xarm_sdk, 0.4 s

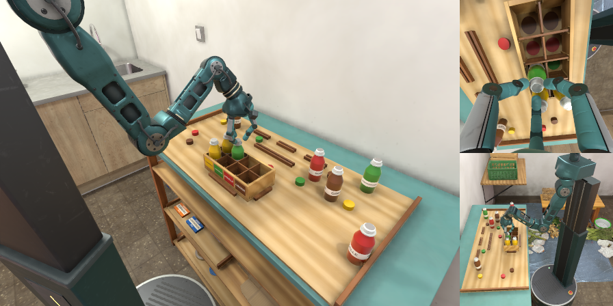R 407 -237 150, 0 1 -100, -35 94 1, 29, tips 0 -23 152, 20 11 152, -20 11 152. Base. Camera -266 -475 577, 76 31 -57, 35 -94 -4
arm.set_servo_cartesian([406.6, -236.7, 149.6, 179.5, 0.4, -159.7])
arm.set_gripper_position(169)
arm.move_thumb(0.0, -23.3, 152.4)
arm.move_index(19.8, 11.4, 152.2)
arm.move_middle(-19.7, 11.4, 151.9)
base.move(0.0, 0.0, 0.0)

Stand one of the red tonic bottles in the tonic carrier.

arm.set_servo_cartesian([412.6, -292.1, 163.1, 179.5, 0.3, -160.9])
arm.set_gripper_position(219)
arm.move_thumb(0.0, -26.2, 152.3)
arm.move_index(23.8, 14.0, 152.2)
arm.move_middle(-24.0, 13.7, 151.9)
base.move(-0.2, 0.0, 0.0)
